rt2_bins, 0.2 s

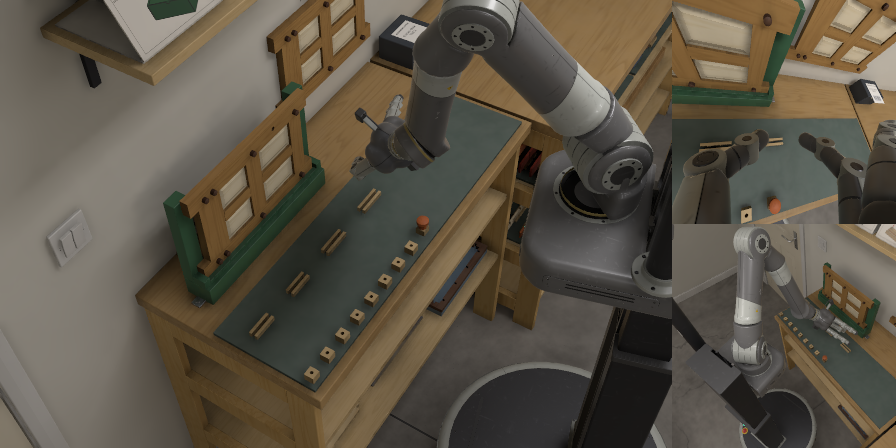R 520 -145 226, 52 -50 -69, -42 -86 31, 39, tips 0 -32 176, 30 121 160, 0 30 178, -30 124 157. Base. Camera 113 1133 1505, 24 -62 -75, -95 -31 -5

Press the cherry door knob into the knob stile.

0 108 129 116 140 155 126 189 128 128 128 128 128 128 128 128 128 128 128 128 128 128 128
